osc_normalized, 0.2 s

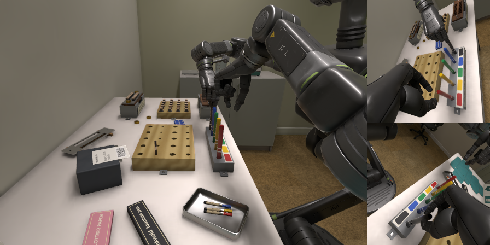R 411 -161 145, 0 0 -100, -28 96 0, 3, tips 15 34 124, 16 59 126, 7 45 62, -10 42 56, -22 42 51. L 388 78 223, 0 0 -100, -58 81 0, 6, tips 15 -32 125, 15 -61 125, 7 -44 75, -9 -41 66, -21 -39 60. Base. Camera 522 641 402, 1 -92 -39, -100 -1 1

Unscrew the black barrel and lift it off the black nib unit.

[0.002, 0.005, 0.003, 0.000, -0.010, 0.652, 0.99, 0.000, 0.000, 0.000, 0.000, 0.000, 0.000, 0.000, 0.000, 0.000, 0.000, 0.000, 0.000, 0.000, 0.000, 0.000, 0.000, 0.000, 0.000, 0.000, 0.000, 0.000, 0.88, 0.000, 0.000, 0.000, 0.000, 0.000, 0.000, 0.000, 0.000, 0.000, 0.000, 0.000, 0.000, 0.000, 0.000, 0.000, 0.000, 0.000, 0.000]
